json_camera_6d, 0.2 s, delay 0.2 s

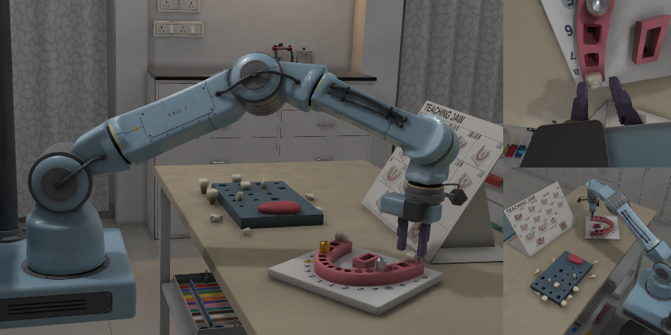R 300 145 1296, -5 97 22, -73 -18 65, 30. Base. Camera 494, 3 -97 -23
{"arm": {"position": [0.300, 0.145, 1.296], "rotation": [-0.677, 0.131, -0.724, -0.735, -0.181, 0.654], "gripper": 0.030}, "base": [0.000, 0.000, 0.000]}

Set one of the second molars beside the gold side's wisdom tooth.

{"arm": {"position": [0.263, 0.113, 1.340], "rotation": [-0.578, 0.153, -0.801, -0.815, -0.165, 0.556], "gripper": 0.030}, "base": [0.000, 0.000, 0.000]}
